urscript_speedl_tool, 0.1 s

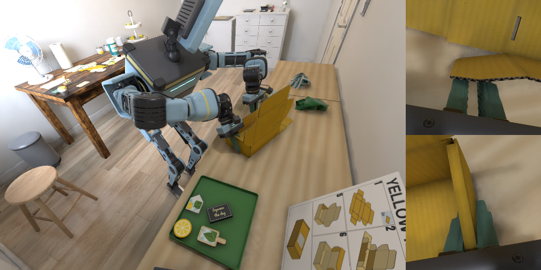R 115 569 559, 36 83 -43, -76 0 -64, 9. L 230 567 801, 13 98 -15, -76 0 -65, 12. Base. Camera 594, -5 66 75, 100 7 0

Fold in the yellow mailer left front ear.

speedl(in_tool([0.000, 0.000, 0.000, 0.00, 0.00, 0.00]), a=5) # right
rq_move(255) # right
speedl(in_tool([0.164, 0.003, -0.009, 0.00, -0.15, 0.00]), a=5) # left
rq_move(227) # left
set_base([0.000, 0.000, 0.00])
